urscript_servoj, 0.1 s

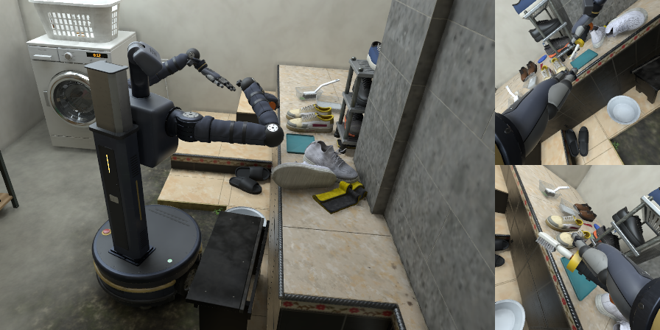R joints 86 74 -65 122 53 -93 66, 517 -378 835, 17 -12 -98, 88 -42 21, 0, tips 65 96 78, 21 43 89, 5 38 83, -11 38 78, -29 43 69. L joints 85 17 -58 80 97 -77 -11, 541 -56 856, -10 -17 -98, -26 96 -14, 30, tips 55 -104 75, 27 -143 97, 4 -153 102, -18 -145 98, -40 -123 85. Torso joints 401. Base. Camera -1043 -995 1564, 77 35 -53, 45 -89 6
servoj([1.5076, 1.2868, -1.1414, 2.1309, 0.9301, -1.6168, 1.1455]) # right
rq_move(255) # right
set_thumb([0.065, 0.096, 0.078]) # right
set_index([0.021, 0.043, 0.089]) # right
set_middle([0.005, 0.038, 0.083]) # right
set_ring([-0.011, 0.038, 0.078]) # right
set_little([-0.029, 0.043, 0.069]) # right
servoj([1.4828, 0.2932, -1.0109, 1.3991, 1.6869, -1.3434, -0.1883]) # left
rq_move(177) # left
set_thumb([0.055, -0.104, 0.075]) # left
set_index([0.027, -0.143, 0.097]) # left
set_middle([0.004, -0.153, 0.102]) # left
set_ring([-0.018, -0.145, 0.098]) # left
set_little([-0.040, -0.123, 0.085]) # left
set_torso([0.401])
set_base([0.000, 0.000, 0.0000])

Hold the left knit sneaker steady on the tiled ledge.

servoj([1.5079, 1.2847, -1.1416, 2.1285, 0.9304, -1.6179, 1.1444]) # right
set_thumb([0.064, 0.095, 0.080]) # right
set_index([0.021, 0.042, 0.082]) # right
set_middle([0.005, 0.038, 0.076]) # right
set_ring([-0.011, 0.037, 0.073]) # right
set_little([-0.029, 0.042, 0.067]) # right
servoj([1.4822, 0.2928, -1.0109, 1.3969, 1.6873, -1.3433, -0.1900]) # left
set_thumb([0.056, -0.104, 0.075]) # left
set_middle([0.004, -0.152, 0.103]) # left
set_base([-0.002, 0.000, -0.0060])
